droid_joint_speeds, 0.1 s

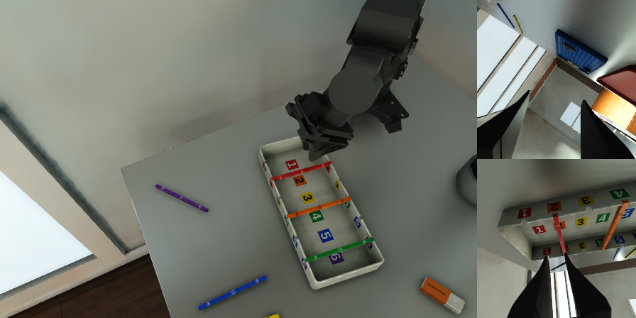R joints 42 -9 124 40 113 38, 307 -135 81, 54 -4 -84, 3 100 -3, 24. L joints -46 -54 150 34 39 -7, 271 333 139, 89 -19 -40, 2 92 -40, 75. Camera 528 177 584, -15 -55 -82, -95 31 -4

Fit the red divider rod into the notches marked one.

[-0.12, 0.23, -0.06, -0.11, -0.16, -0.05, 0.68, 0.00, 0.00, 0.00, 0.00, 0.00, 0.00, 0.00]
